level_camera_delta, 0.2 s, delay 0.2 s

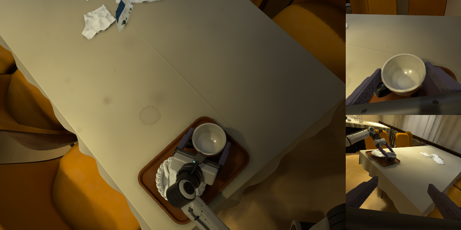R 637 998 441, -92 35 15, 13 -9 99, 128. L 68 1169 405, 33 56 76, 92 0 -40, 112. Camera 1235, -4 92 39, 100 4 0

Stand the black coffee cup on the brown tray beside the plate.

R500500500 L500497499500500500512
